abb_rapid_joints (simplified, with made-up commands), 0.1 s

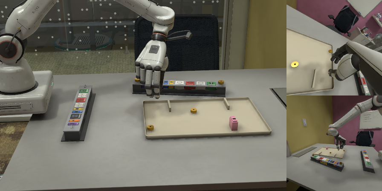R joints -2 36 86 -62 96 101, 624 -108 103, -3 0 -100, -44 -90 1, 36, tips 21 38 177, 34 95 178, 9 95 178, -14 57 94, -30 56 84. Torso joints 451. Base. Camera 443 -1548 741, 8 91 -41, 100 -10 -2
MoveAbsJ [-2.1,36.5,86.3,-61.8,95.9,101.1], v10, fine, tool0;
g_MoveTo 36.3;
Set_thumb [21.3,37.6,176.7];
Set_index [34.0,95.1,178.0];
Set_middle [9.1,95.2,177.8];
Set_ring [-14.1,56.8,94.2];
Set_little [-30.3,55.8,84.2];
Set_torso [451.0];
Set_base [0.0,0.0,0.0];

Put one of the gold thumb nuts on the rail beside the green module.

MoveAbsJ [-2.1,39.7,80.9,-63.3,88.8,94.4], v300, fine, tool0;
g_MoveTo 36.0;
Set_thumb [21.4,37.3,176.7];
Set_index [34.0,95.3,178.0];
Set_middle [9.1,94.8,178.3];
Set_ring [-14.2,56.9,94.4];
Set_little [-30.3,56.0,84.4];
